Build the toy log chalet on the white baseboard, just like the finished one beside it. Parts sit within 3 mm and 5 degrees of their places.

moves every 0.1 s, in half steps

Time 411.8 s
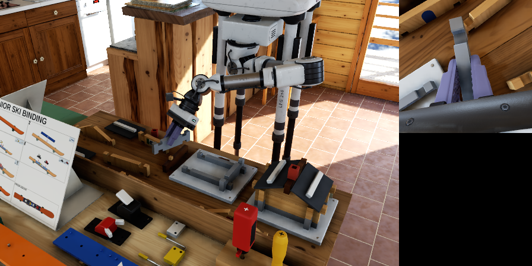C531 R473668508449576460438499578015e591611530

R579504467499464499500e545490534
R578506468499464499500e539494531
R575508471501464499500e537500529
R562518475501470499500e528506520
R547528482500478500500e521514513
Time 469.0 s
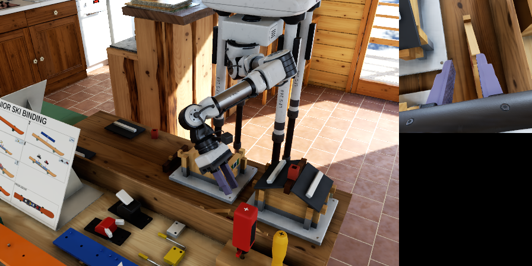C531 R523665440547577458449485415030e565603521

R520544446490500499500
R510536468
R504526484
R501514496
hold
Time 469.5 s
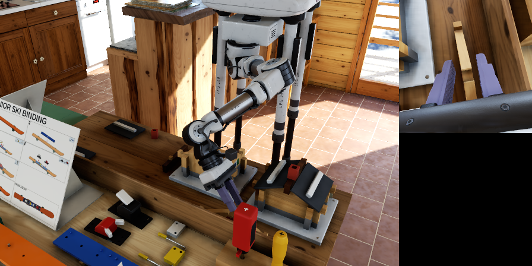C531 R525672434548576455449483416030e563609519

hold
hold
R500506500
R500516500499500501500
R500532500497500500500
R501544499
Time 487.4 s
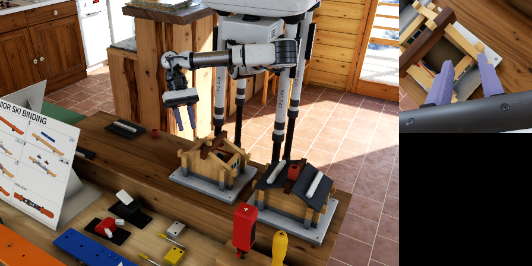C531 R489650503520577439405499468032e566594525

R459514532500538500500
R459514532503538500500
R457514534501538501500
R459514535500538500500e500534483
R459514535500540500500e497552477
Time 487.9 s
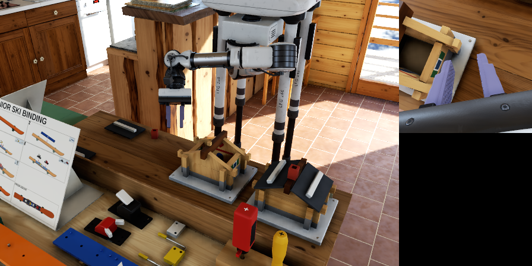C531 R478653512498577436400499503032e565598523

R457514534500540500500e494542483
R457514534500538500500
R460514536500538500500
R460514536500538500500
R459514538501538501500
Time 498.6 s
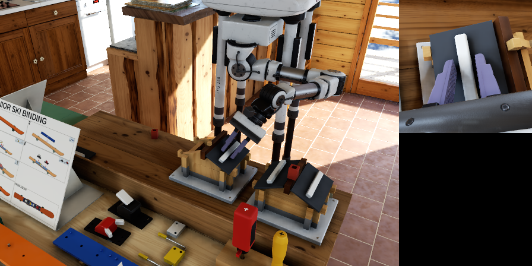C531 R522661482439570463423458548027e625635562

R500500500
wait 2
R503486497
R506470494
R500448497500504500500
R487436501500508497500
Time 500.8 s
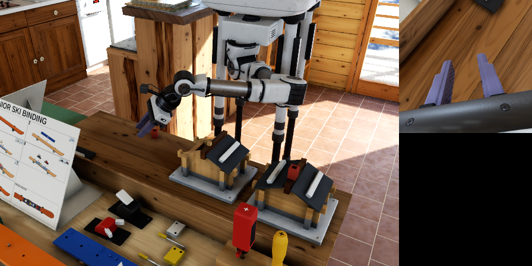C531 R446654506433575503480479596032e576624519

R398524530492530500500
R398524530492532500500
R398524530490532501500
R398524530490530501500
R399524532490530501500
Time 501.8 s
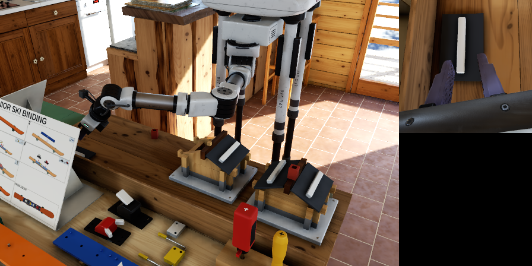C531 R392667523441576527536495593032e519634517

R406522528493528504500
R422526523493522504500
R442528518494516503500
R465526510497510503500
R482522504497506503500
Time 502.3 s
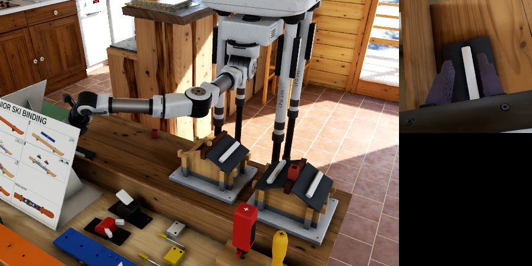C531 R376673528444575534551500586032e498638527

R494514500499502501500
hold
hold
R499510501
R499524501
R499542501
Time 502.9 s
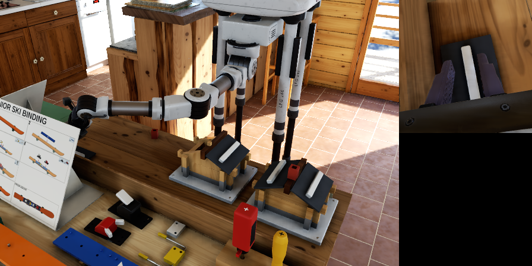C531 R376677528443575534552500586032e497640527

R500552500501500501500
R501546501
R500530500
hold
R500504500
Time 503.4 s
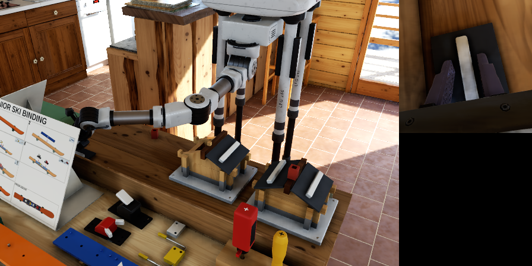C531 R376686528443575534552500586032e497645528

hold
R500500500500500500468
hold
hold
hold
hold
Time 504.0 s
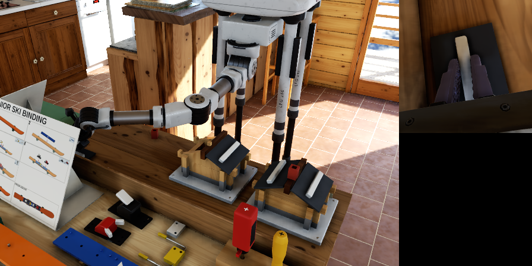C531 R376686528443575534552500586015e497645528

hold
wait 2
R500486500
R500468500
R503440500500498500500
R509424497499496501500
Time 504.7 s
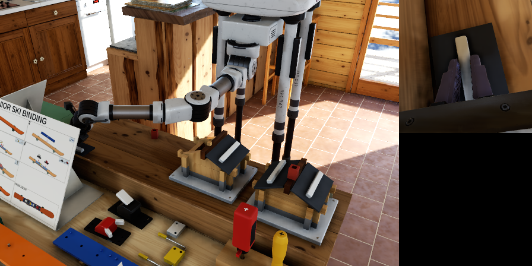C531 R376680528443575534551500586015e497642527

R527430490496490501500
R548450486496482501500
R569468482494472503500
R584476477493468504500
R592480477491466503500
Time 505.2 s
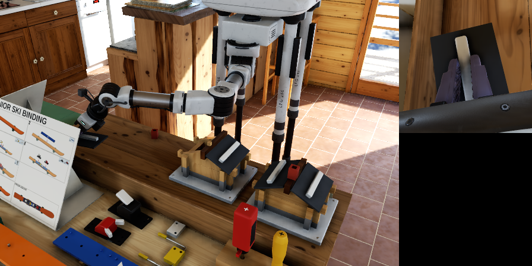C531 R392667523435574516531507595015e517633518

R592482477490464501500
R593482478490464501500e599456487
R595480477492464500500e593456495
R595480474492464500500
R595482474490464499500
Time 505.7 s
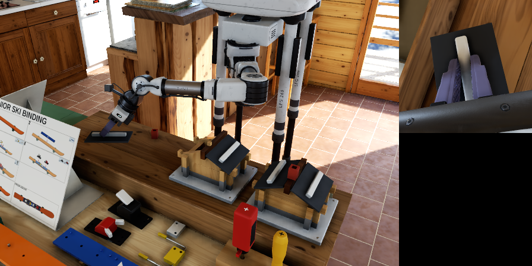C531 R417662516434574487498516599015e543620514

R595480477490464499500
R595480477490464499500
R596480475492464497500
R596480475492464497500
R598480474490464496500
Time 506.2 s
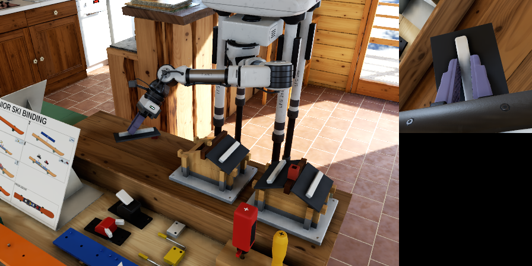C531 R443657510444572460467525591015e563610519

R599482475492464494500
R598480477492462494500
R598480477492462494500e548498517
R599480478493464493500e548504517
R601482477493464493500e546490524
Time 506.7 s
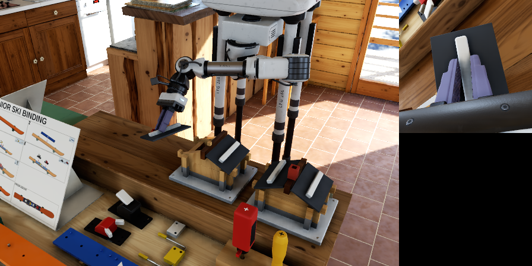C531 R469652504464571439441533574015e578606524

R601480477492462491500e544478527
R599480478493464490500e539506517
R591486481494468491500e534514514
R578494485496472493500
R557514489497478494500
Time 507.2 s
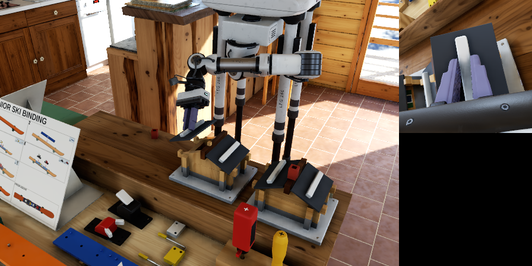C531 R492649499487568428425541552015e588605530

R537532492499486496500
R518538496500492497500
R507530499
R500516500
hold
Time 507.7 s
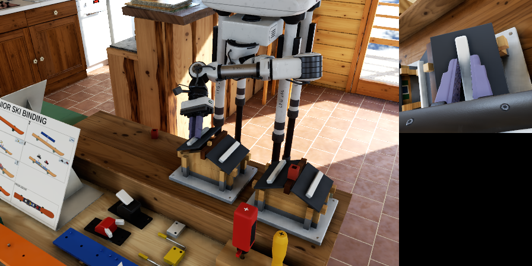C531 R496656498492568427423543548015e589607530

R499500501
hold
R500500500
R501502499
R503506497
R503508497
R503508497499502501500
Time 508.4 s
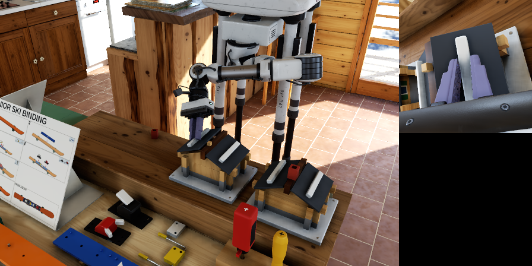C531 R496657498492568427423542548015e590608530

R501508499
R503510500
R503510500
R503512497
R501512499
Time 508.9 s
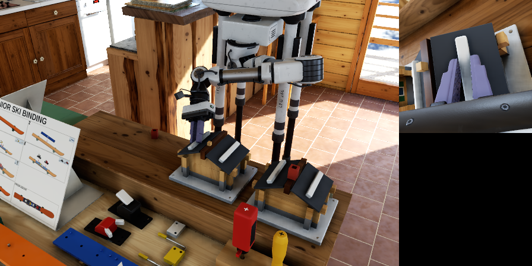C531 R497660497491568427423542548015e591609530

R503510500
hold
hold
R499500499500500500500
hold
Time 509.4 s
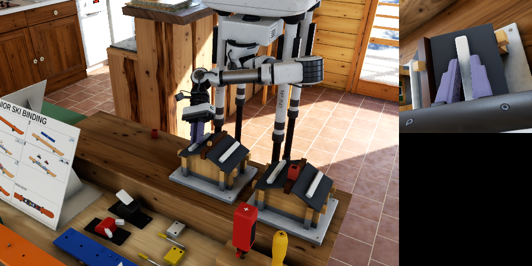C531 R497661497491568427423542548015e591610530

R500500500500500500512
hold
hold
hold
hold
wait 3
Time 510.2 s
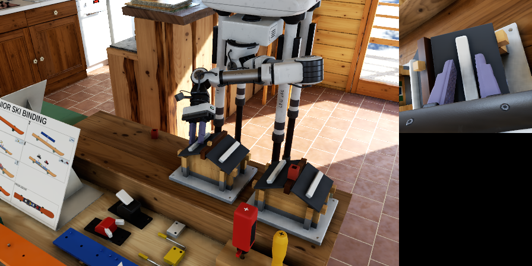C531 R497661497491568427423542548027e591610530

R494486503
R489472508501498501500
R480464522503496503500
R467464538504492507500
R454486559507486510500
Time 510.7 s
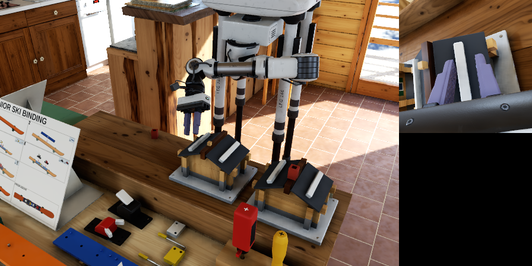C531 R493654502492569428421539547027e586607528

R444512575510482513513
R440530584510480516500
R437536587508478517500
R437536587508478517500e379490474
R437538587508478517500e376476488
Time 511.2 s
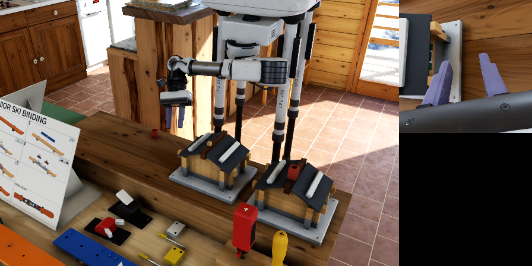C531 R476662526495574433408522532040e558607519

R439536586507478518500e374494492
R437538587507478518500e371498501
R439536586507478518500e375488513
R441534583507480518500e384498519
R449532570506484517500e401518516
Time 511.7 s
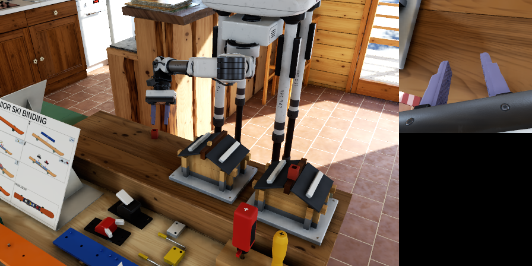C531 R461670546495577436401507516040e525604521

R457530556504486513500
R471524537503490509500e445512515
R484516521501494504500e469496514
R493506510500498503500
R499502504
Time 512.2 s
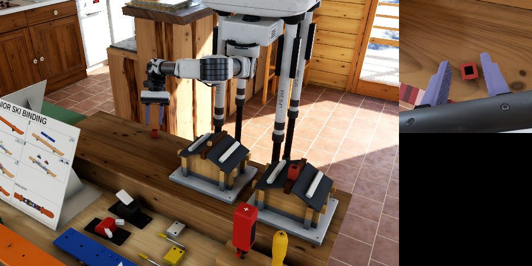C531 R454676556494577437400499508040e512607524

hold
hold
R500510500
R500524500
R500540500
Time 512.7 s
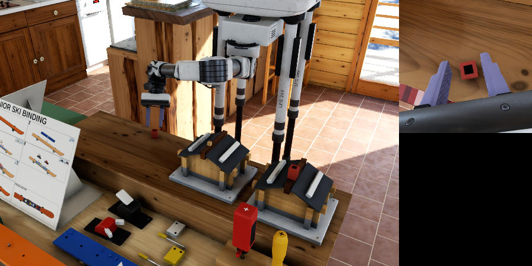C531 R454679556494578437400499508040e511608524

R500548500
R499540501
R499528501
hold
R500504500
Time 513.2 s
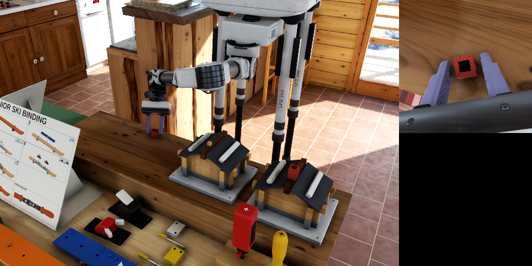C531 R454687556494578437400499508040e508613524

hold
R500500500500502500460
hold
R500500500500500500500
hold
hold
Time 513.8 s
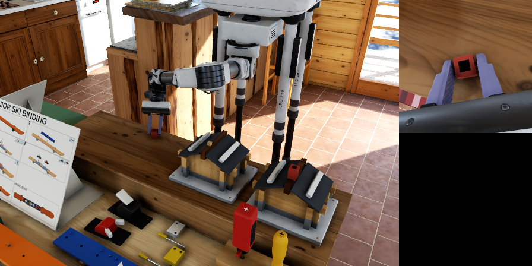C531 R454687556494578437400499509030e508613524

hold
hold
hold
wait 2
R501484499
R504468493
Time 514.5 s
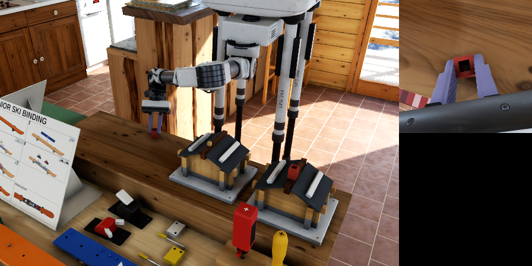C531 R454685556494578437400499509023e509612524

R516452479500504500500
R531442461500508500500
R546440441500512500500
R556446428500514500500
R560450424500514500500
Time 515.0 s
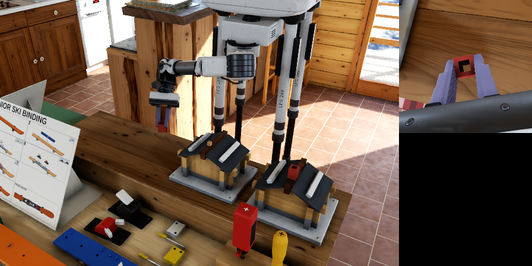C531 R463672544489578438401499517023e533602520

R560452424499514499500e654486500
R560452424499516499500e656526501
R559452423500516500500e653538512
R560452421500514500500e645526531
R560450421499514499500
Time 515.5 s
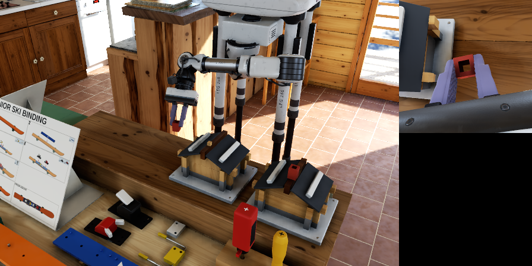C531 R481658521480578440405500531023e573606523

R559452423499516499500
R559452423500516500500
R561452423500516500500
R561452423499516501500e583516559
R560456421499516501500e568514554
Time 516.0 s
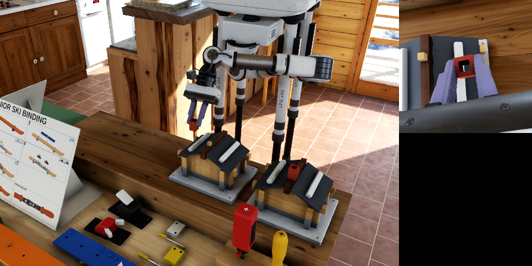C531 R496645501471577443411500545023e601611536

R560464424500514500500
R553486434500514500500
R541506445499512499500
R526520466
R513524485
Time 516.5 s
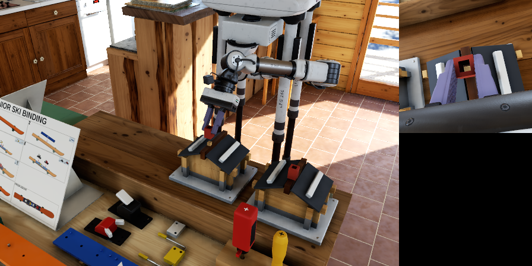C531 R507644487467577446415500553023e611618544

R504516496500500500500
R500506500
hold
hold
R500502500
R500506500
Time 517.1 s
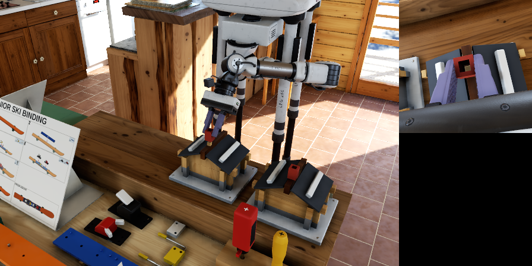C531 R507646487467577446415500553023e611620544

R499510499
R499510499
R500510500
R499510501
R500512500
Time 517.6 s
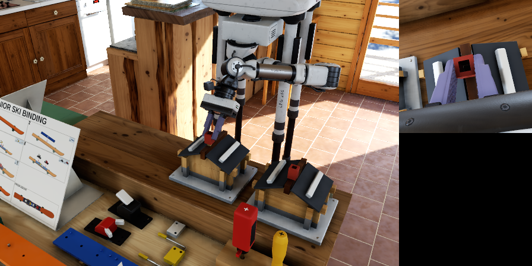C531 R507648486467577446415500553023e611621544

R500512500500502500500
R500512500
R500512500
R500508500
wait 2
R500502500500500500512
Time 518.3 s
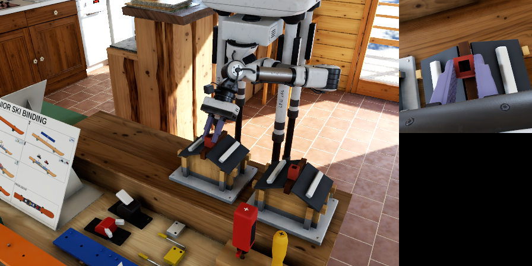C531 R507651486466577446416500554023e612623544

hold
hold
hold
hold
hold
R500486500
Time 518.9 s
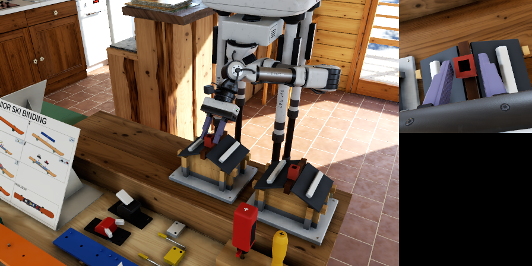C531 R507651486466577446416500554035e612623544

R501468501
R503444506
R508426514500500500531
R522426537
R536438560
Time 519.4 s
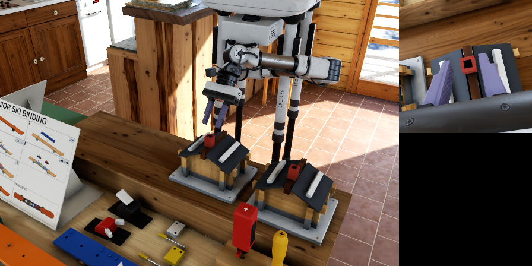C531 R509637490466577446416500554035e613616547

R542454568
R539464563
R529476547
R518486530
R507494513
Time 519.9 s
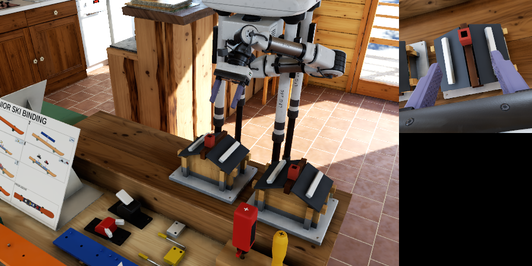C531 R518628504466577446416500554066e620614557

hold
R500500500
hold
hold
hold
